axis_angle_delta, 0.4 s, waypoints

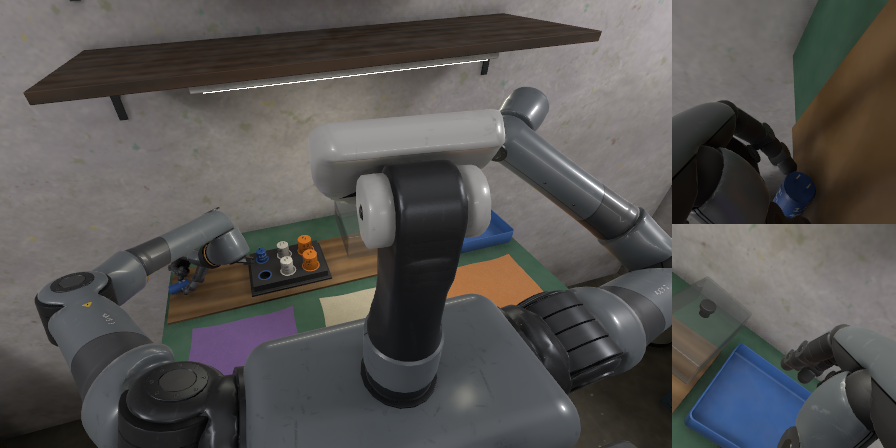R 499 -344 291, 0 0 -100, 100 0 0, 96, tips 17 -13 122, 29 106 124, 6 107 125, -18 107 121. L 638 348 30, -17 61 -77, -87 -46 -17, 22, tips 17 -20 124, 26 -72 125, 6 -44 75, -13 -41 66. Base. Camera -110 88 715, 78 -18 -61, -25 -97 -4

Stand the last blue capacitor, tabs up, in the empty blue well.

right position: 0.0 0.0 0.0
left position: 0.0 0.0 -0.2; rotation: -0.69 0.12 -0.71 0.2; gripper: 1.3; thumb: 0.0 -0.5 0.0; index: 0.0 0.6 -0.1; middle: 0.0 0.0 0.1; ring: 0.0 0.0 0.1
base: 0.0 0.0 0.0
